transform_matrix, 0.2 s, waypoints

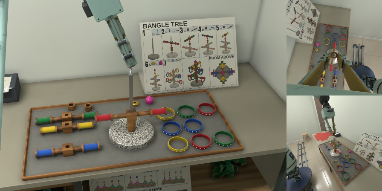R 710 -334 1131, 1 -35 -94, -100 -1 0, 28. Camera -222 -197 1642, 80 -16 -57, -19 -98 1
matrix: 0.006 -1.000 0.007 0.710 -0.938 -0.009 -0.345 -0.334 0.345 -0.005 -0.938 1.131; gripper: 0.028

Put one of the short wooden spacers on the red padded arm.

matrix: 0.007 -1.000 0.008 0.711 -0.938 -0.009 -0.346 -0.334 0.346 -0.005 -0.938 1.117; gripper: 0.020
